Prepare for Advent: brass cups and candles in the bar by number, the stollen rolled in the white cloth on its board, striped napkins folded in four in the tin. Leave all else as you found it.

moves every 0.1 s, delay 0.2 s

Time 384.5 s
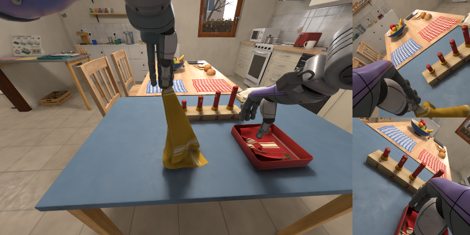C535 R553558318499600500495500600060t515509625i521584626m504584626r488585622e618526255 L494527318500600502503502400000t514456624i524451625m504453626r487453622e424502282

hold
hold
hold
hold
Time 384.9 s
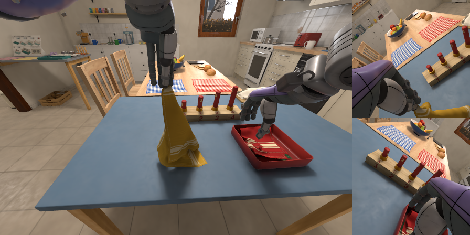C535 R553558318500600501496499600060t515509625i521584626m504584626r488585622e618526255 L495527318500600502503502400000t513456624i524452625m504453626r487453622e424502282

Li496511495
hold
hold
hold
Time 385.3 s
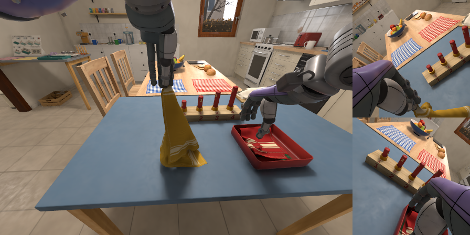C535 R553558318500600501496499600060t515509625i521584626m504584626r488585622e618526255 L495527318500600502503502400000t513456624i524451625m504453626r487453622e424502282

hold
hold
hold
hold
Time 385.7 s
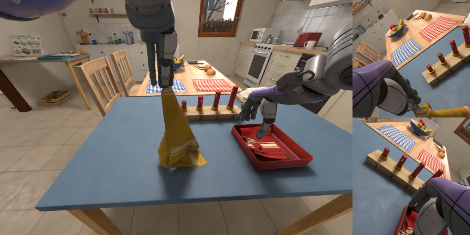C535 R553558318500600501496499600060t515509625i521584626m504584626r488585622e618526255 L494527318500600502503502400000t513455624i524451625m504452626r487453622e424502282

hold
hold
hold
hold
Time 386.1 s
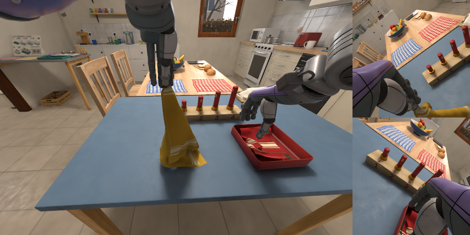C535 R553558318500600501496499600060t515509625i521584626m504584626r488585622e618526255 L494527318500600502503502400000t513455624i524451625m504452626r487453622e424502282

hold
hold
hold
hold
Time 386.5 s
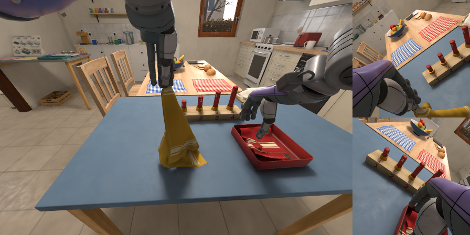C535 R553558318500600501496499600060t515509625i521584626m504584626r488585622e618526255 L494527318500600502503502400000t513455624i524451625m504452626r487453622e424502282

L502496502
L503492503
L505486505
L506483507
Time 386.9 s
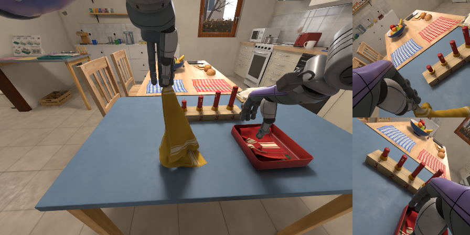C535 R553558318500600501496499600060t515509625i521584626m504584626r488585622e618526255 L495525319500600502503502400000t513455624i524451625m504452626r487453622e425502282

L508478510500499500500
L510476512e518486498
L512476515500499500500e521485498
L513479518500499500500
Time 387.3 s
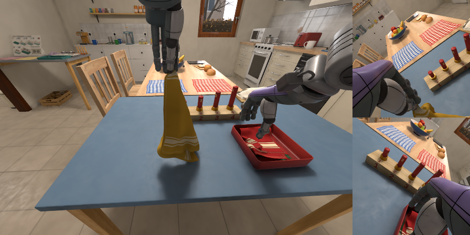C535 R553558318500600501496499600060t515509625i521584626m504584626r488585622e618526255 L498517322500600502504502400000t513455624i524451625m504452626r487453622e431498282

L514483522
L514487524
L514491524
L513493522
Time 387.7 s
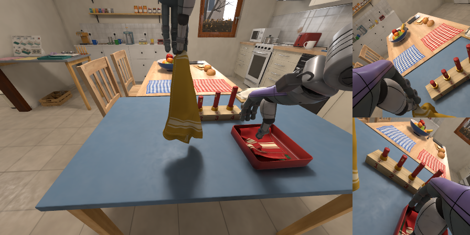C535 R553558318500600501496499600060t515509625i521584626m504584626r488585622e618526255 L504510331499600501505501400000t513455624i524451625m504452626r487453622e441494282

L511495519
L508496516
L506498512
L504499509
